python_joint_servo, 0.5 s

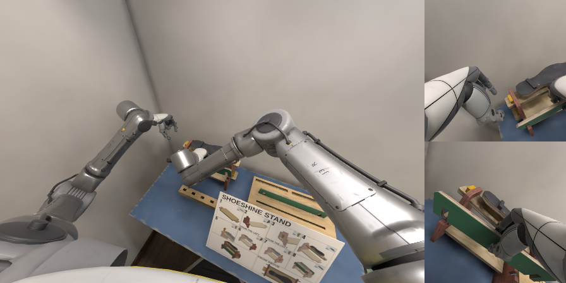R joints 89 -2 -113 87 49 -83 132, 570 169 175, 11 -14 -98, 98 -17 13, 4, tips 16 38 134, 25 57 136, 6 58 135, -12 57 132. L joints 19 45 -8 117 50 -76 24, 628 333 313, 4 -22 -97, -97 21 -9, 25, tips 14 -21 134, 16 -80 136, 7 -47 80, -11 -43 71. Torso joints 923. Base. Camera 136 20 804, 69 14 -71, 20 -98 0
right.servo_j([1.551, -0.032, -1.976, 1.512, 0.857, -1.447, 2.303])
right.gripper.move(0.004)
right.move_thumb(0.016, 0.038, 0.134)
right.move_index(0.025, 0.057, 0.136)
right.move_middle(0.006, 0.058, 0.135)
right.move_ring(-0.012, 0.057, 0.132)
left.servo_j([0.337, 0.790, -0.131, 2.038, 0.876, -1.334, 0.424])
left.gripper.move(0.025)
left.move_thumb(0.014, -0.021, 0.134)
left.move_index(0.016, -0.080, 0.136)
left.move_middle(0.007, -0.047, 0.080)
left.move_ring(-0.011, -0.043, 0.071)
torso.move(0.923)
base.move(0.000, 0.000, 0.000)

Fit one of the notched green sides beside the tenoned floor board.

right.servo_j([1.485, -0.033, -1.968, 1.494, 0.752, -1.495, 2.308])
right.gripper.move(0.000)
right.move_thumb(0.008, 0.060, 0.126)
right.move_index(0.022, 0.045, 0.130)
right.move_middle(0.006, 0.053, 0.132)
right.move_ring(-0.011, 0.053, 0.130)
left.servo_j([0.336, 0.790, -0.132, 2.038, 0.876, -1.333, 0.424])
